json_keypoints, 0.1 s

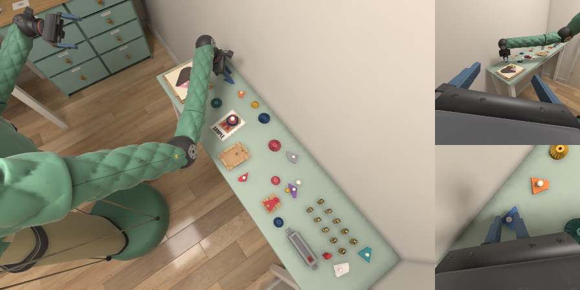R 928 -177 41, 28 -44 -85, -84 -54 0, 26. L 571 371 267, 49 -87 -7, -83 -43 -37, 110. Base. Camera 288 -581 936, 30 23 -92, 59 -81 -1
{"right": {"points": [894.5, -124.5, 144.0, 947.6, -164.8, 41.5, 908.6, -189.5, 41.4]}, "left": {"points": [512.3, 475.7, 275.6, 516.9, 343.1, 243.4, 624.2, 399.1, 291.1]}, "base": [0.0, 0.0, 0.000]}

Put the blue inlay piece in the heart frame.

{"right": {"points": [894.1, -125.4, 132.4, 947.3, -165.6, 30.0, 908.3, -190.4, 29.8]}, "left": {"points": [512.2, 475.6, 276.1, 516.8, 343.2, 243.6, 624.1, 398.9, 291.3]}}
